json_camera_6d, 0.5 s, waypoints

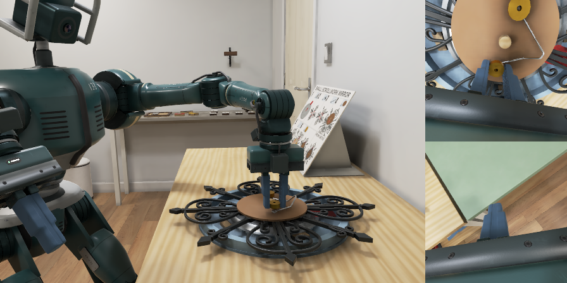R -199 122 441, 61 79 -12, -43 20 -88, 0. L 133 129 765, 3 98 21, 100 -4 7, 23. Base. Camera 1148, -3 -98 -20
{"right": {"position": [-0.199, 0.122, 0.441], "rotation": [0.671, -0.584, -0.458, -0.429, 0.198, -0.881], "gripper": 0.000}, "left": {"position": [0.133, 0.129, 0.765], "rotation": [-0.081, -0.204, 0.976, 0.996, -0.042, 0.073], "gripper": 0.023}, "base": [0.000, 0.000, 0.000]}

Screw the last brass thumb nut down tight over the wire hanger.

{"right": {"position": [-0.199, 0.122, 0.441], "rotation": [0.671, -0.585, -0.456, -0.426, 0.200, -0.882], "gripper": 0.000}, "left": {"position": [0.133, 0.134, 0.766], "rotation": [0.632, -0.178, 0.754, 0.774, 0.103, -0.625], "gripper": 0.000}, "base": [0.000, 0.000, 0.000]}
